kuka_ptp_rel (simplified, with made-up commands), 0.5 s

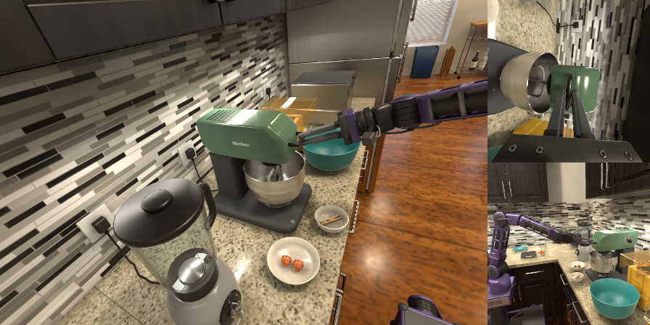R joints 30 13 3 101 93 37 -14, 648 -152 290, 93 21 -29, 29 0 96, 11. Torso joints 56. Camera 482 400 601, 48 -69 -54, -86 -48 -16

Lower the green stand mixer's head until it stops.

PTP_REL {A1 0.10, A2 -0.42, A3 -0.14, A4 0.58, A5 -0.04, A6 0.15, A7 0.08}
GRIP(27.9)
